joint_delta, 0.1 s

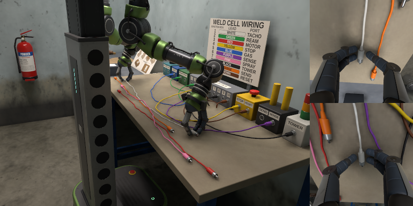R joints 55 -18 92 -33 -97 -55, 149 -423 16, 0 0 -100, 100 5 0, 21, tips 0 -19 145, 12 19 146, -12 18 146. L joints 32 -17 92 -25 -106 -39, 217 360 16, 0 0 -100, -99 11 0, 20, tips 0 19 145, 12 -18 146, -12 -18 146. Torso joints 814. Base. Camera -394 -1016 436, 49 79 -37, 86 -52 2

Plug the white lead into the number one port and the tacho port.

R499503487501507506494t500504500i500496500m500495500 L499503490502506504485t500497501i500504501m500504501 T498 B500500500
